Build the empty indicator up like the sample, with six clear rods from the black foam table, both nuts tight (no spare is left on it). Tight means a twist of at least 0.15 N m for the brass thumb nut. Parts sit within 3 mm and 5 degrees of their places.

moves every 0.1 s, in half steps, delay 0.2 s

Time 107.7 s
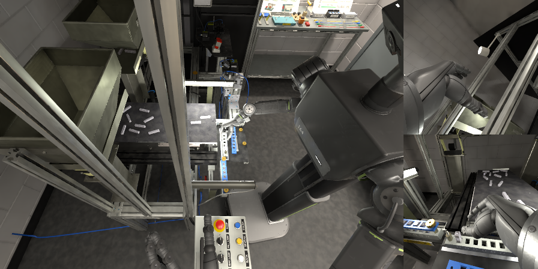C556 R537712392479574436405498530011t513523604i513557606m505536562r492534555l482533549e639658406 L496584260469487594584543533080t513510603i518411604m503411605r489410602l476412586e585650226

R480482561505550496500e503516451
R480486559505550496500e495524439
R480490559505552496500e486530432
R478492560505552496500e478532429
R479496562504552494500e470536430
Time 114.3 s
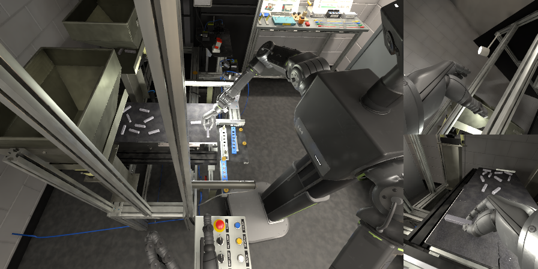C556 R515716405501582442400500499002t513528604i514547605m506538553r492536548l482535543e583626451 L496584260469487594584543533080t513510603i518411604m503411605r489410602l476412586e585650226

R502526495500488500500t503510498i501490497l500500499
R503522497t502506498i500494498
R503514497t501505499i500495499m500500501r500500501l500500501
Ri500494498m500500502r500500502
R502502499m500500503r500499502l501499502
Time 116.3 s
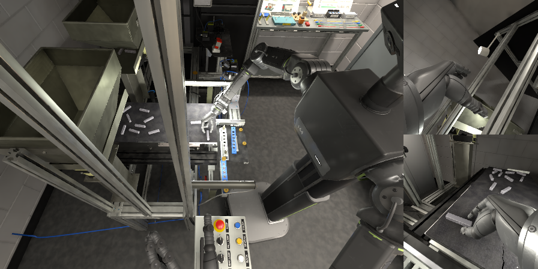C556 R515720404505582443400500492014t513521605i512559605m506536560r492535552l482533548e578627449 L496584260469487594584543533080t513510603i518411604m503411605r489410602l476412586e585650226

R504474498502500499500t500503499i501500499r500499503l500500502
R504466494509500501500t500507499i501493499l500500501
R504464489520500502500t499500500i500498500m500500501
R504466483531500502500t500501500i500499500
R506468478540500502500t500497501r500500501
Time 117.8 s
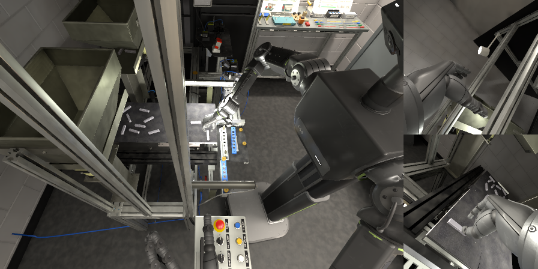C556 R516709397500600509400500492011t512523604i513556605m505536562r492534556l482533550e582630449 L496584260469487594584543533080t513510603i518411604m503411605r489410602l476412586e585650226

R505500476550500505500
R505504476547500504500
R503506477543500503500e494576446
R494504457535494506500e539612414
R498506470535498505500e615650363
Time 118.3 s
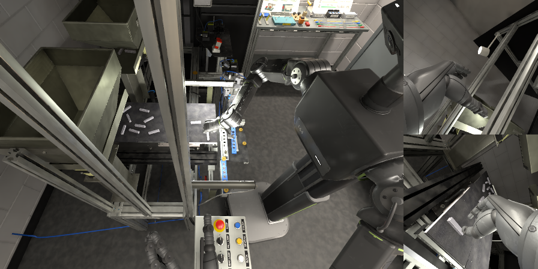C556 R516709393497592540400500492011t512523604i513556605m505536562r492534556l482533550e580644440 L496584260469487594584543533080t513510603i518411604m503411605r489410602l476412586e585650226

R507512486538502501500e633642349
R518516505542506501500e607604365
R517516504542504501500e561562395
R508516494537502504500e532542419
R503518492529500503500e520530435
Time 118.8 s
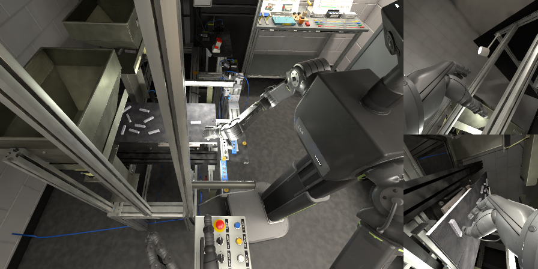C556 R517710390495580559400500492011t512523604i513556605m505536562r492534556l482533550e598667416 L496584260469487594584544533080t513510603i518411604m503411605r489410602l476412586e585650226

R503518492522500501500e513522449
R504518494e512514462
R504516498507500501500e511510471
hold
R503506501
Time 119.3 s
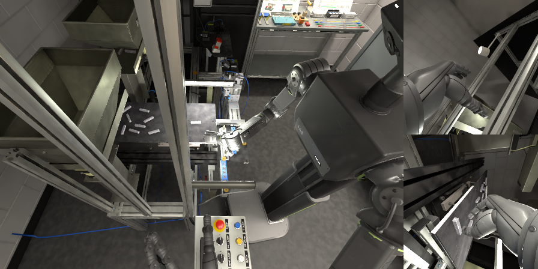C556 R517714389495571571400501492011t512523604i513556605m505536562r492534556l482533550e602672406 L496584260469487594584543533080t513510603i518411604m503411605r489410602l476412586e585650226

hold
hold
hold
hold
R499506507500502500500e501502493
R497514512500504500500e504504485
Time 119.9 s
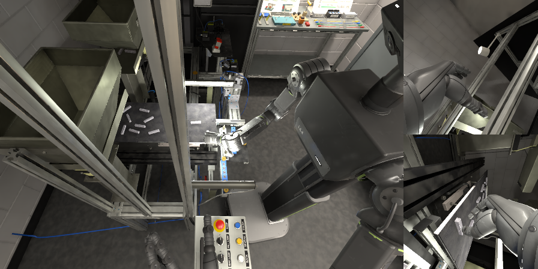C556 R517714389495570571400500492011t512523604i513556605m505536562r492534556l482533550e602672405 L496584260469487594584543533080t513510603i518411604m503411605r489410602l476412586e585650226

R495524518e509506475
R495530519500506500500e514508466
R497528514e514508466
R501522508t500502500i499499500e513508468
R502514504t500504500i500497500e511506476
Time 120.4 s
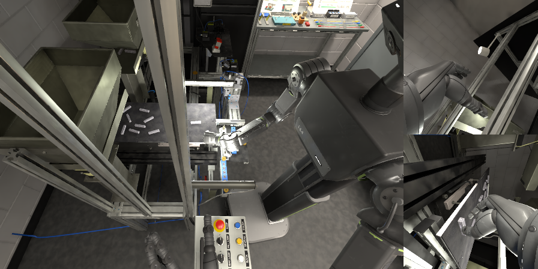C556 R516719392497570571400501495011t512523604i513556605m505536562r492534556l482533550e604673400 L496584260469487594584543533080t513510603i518411604m503411605r489410602l476412586e585650226

Rt500504500i500496500e510504478
R503504501t500504500i500496500
R503502501t500504500i500496500
Ri500496500
Rt500504500i501496500
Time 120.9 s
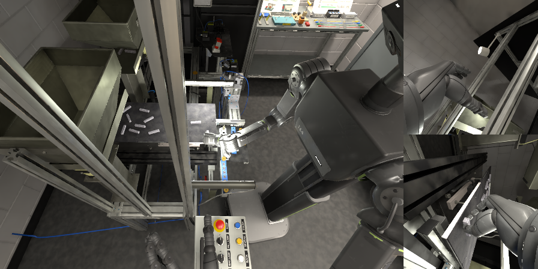C556 R516721392497570571400501495003t513528604i513551605m505536562r492534556l482533550e606674397 L496584260469487594584543533080t513510603i518411604m503411605r489410602l476412586e585650226

Rt500501499i500498499
Rt501506498i501494498m500500499r500500499l500500499
R501494502t501510496i502490496m500500497r500500497l501500498
R501480502t501507498i501493498
R503464501496500500500t500503499i500496499m500500497r500500497l501500498
R507448501489500500500m500500497l500500498
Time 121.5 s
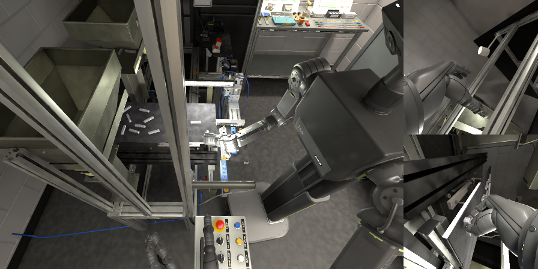C556 R516720392497570571400501495001t513530604i514550605m505537560r492534553l483533548e606674397 L496584260469487594584543533080t513510603i518411604m503411605r489410602l476412586e585650226

R513444501478500501500r500500498e523496508
R520448502468500501500t501505499m500500498l500501499e534494507
R525460502459502500500t501506498i501495498m500500498r500501498l500501499e540492502
R528468503454502500500t501508498i501493498m500500498l500501498e541490504
R528474503452502499500i501492497m500500498r500501498e540488511
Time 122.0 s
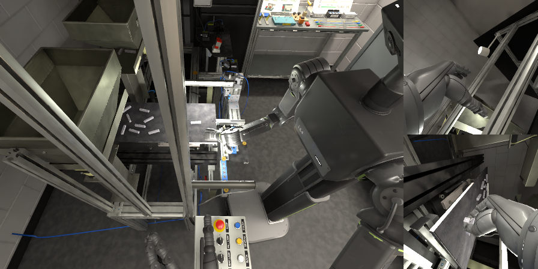C556 R518711392497579562400500495001t513529604i513550605m505537557r492534551l482533546e611673398 L496584260469487594584543533080t513510603i518411604m503411605r489410602l476412586e585650226

R528476503452502499500t501509497i502491497m500500498r499501498l500500498e535484520
R528478503452502499500t501510496i502490496l500501498
R527480502452502499500t501509497i501492497m500501498r500501498
R528482503452502499500t500505499i500496499r500501499
R529484503452502499500t500503499i500497499m500500501l500500501
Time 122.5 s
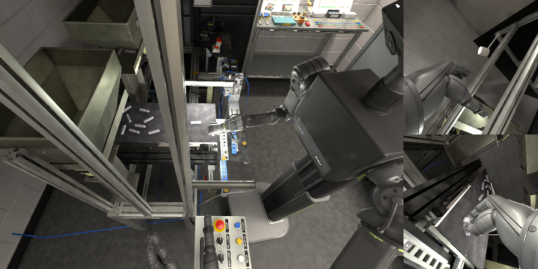C556 R523707391499595530400500497001t513530604i514549605m505537554r491535548l482535543e619670402 L496584260469487594584543533080t513510603i518411604m503411605r489410602l476412586e585650226

R529486503450502500500r500500501
R529488503451500502500r500499502l500499502
R528490503451500502500t501505499i501495499m500500501
R528492503450502500500m500500501
R529496503452502499500
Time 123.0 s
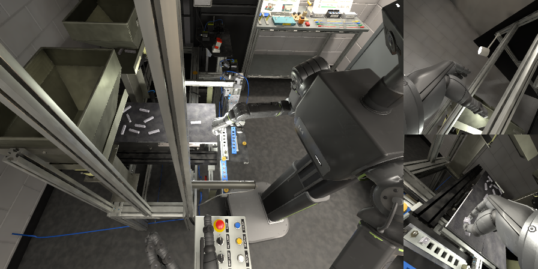C556 R528705390499600500400499498002t513529604i513550605m505537555r492535549l482534544e626664409 L496584260469487594584543533080t513510603i518411604m503411605r489410602l476412586e585650226

R529498503452502499500t500504499i500496499
R529500503452502499500
R529500503450502500500
R529502503450502500500t501504499i501495498
R529506501450502500500
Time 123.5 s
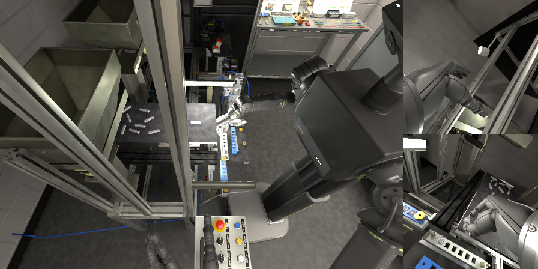C556 R534704389500594467400499499001t513530604i513550605m505537555r492535549l482534545e631657417 L496584260469487594584543533080t513510603i518411604m503411605r489410602l476412586e585650226

R528512503452502499500
R527518502454502498500
R523528503461502500500
R518544501468502501500
R513552501478502501500
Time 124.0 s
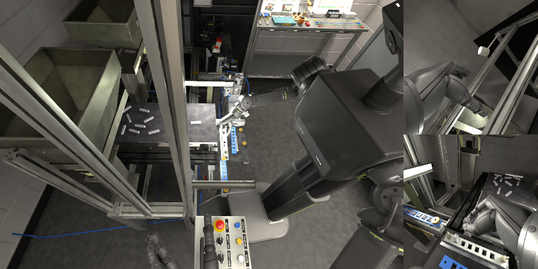C556 R539706389500577436400500500002t513529604i513550605m505537556r492535549l482534545e633652423 L496584260469487594584543533080t513510603i518411604m503411605r489410602l476412586e585650226

R508556499t501506498i501494498
R506548499t501508498i501493498
R502536499t501509498i501492498m500500499r500501499l501501499
R503522501t501510497i501491497m500500498r500501498
Rt500508497i501491497l500501498
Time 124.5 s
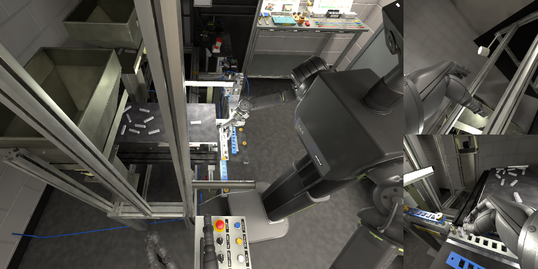C556 R541716388500570429400500501001t513530604i513550605m505537555r492535549l482534545e632656419 L496584260469487594584543533080t513510603i518411604m503411605r489410602l476412586e585650226

R503504501t500504499i501495499l500500499
Rm500500501r500500501l500499501
hold
Rm500500502
hold
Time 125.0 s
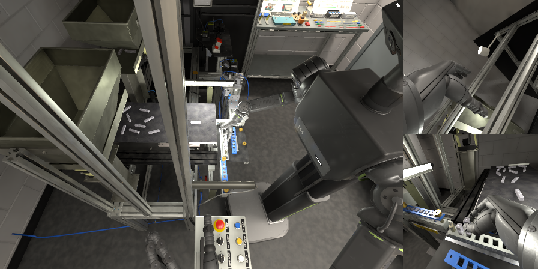C556 R541717389500571429400500501002t513529604i513550606m505537554r492536548l482534544e631656418 L496584260469487594584543533080t513510603i518411604m503411605r489410602l476412586e585650226

R504500498503500503500
R506502498506502504500
R507504497
R506508498
R504510498503502501500
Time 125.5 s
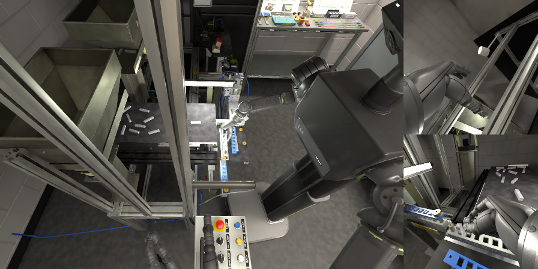C556 R541718388498572431400499502002t513529605i514550606m505537556r492536549l482534545e632656418 L496584260469487594584543533080t513510603i518411604m503411605r489410602l476412586e585650226

R502514499
R500514500
R503514501
R503514501
R503514501
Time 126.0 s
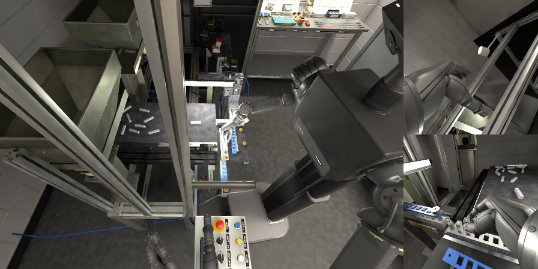C556 R541721388497573432400499502002t513529605i514550606m505537556r492536549l482534545e632657416 L496584260469487594584543533080t513510603i518411604m503411605r489410602l476412586e585650226

R502514499
R502514499
R503514501
R503512501
hold
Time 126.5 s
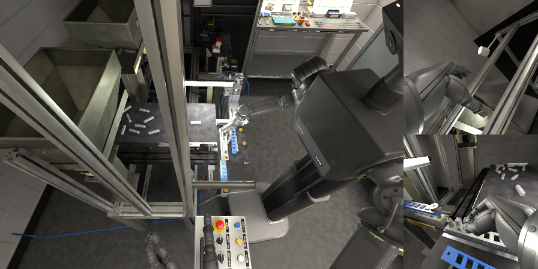C556 R541723388497573432400498502002t513529605i514550606m505537556r492536549l482534545e631658415 L496584260469487594584543533080t513510603i518411604m503411605r489410602l476412586e585650226

hold
hold
Rt501504499i500496499r500499501
R500498500t500501500i500499500r500500501
Rt500499500i500501500r500501500
Rt500499500i500501500r500501499
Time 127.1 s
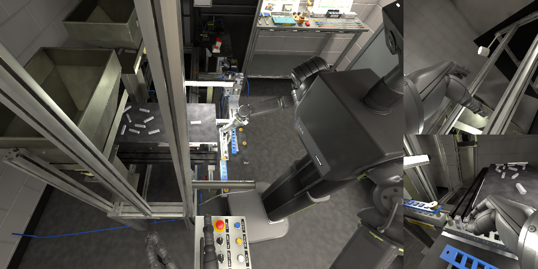C556 R541724388497573432400499502002t513529605i513550606m505537556r492535550l482534545e631659415 L496584260469487594584543533080t513510603i518411604m503411605r489410602l476412586e585650226

Rt500498500i500502500
Rt500497500i500503500
Rt500495500i500505500m500500501r500499501l500500501
Rm500500502r500498503l500500502
Ri499502500m500501503r500500503l500500503
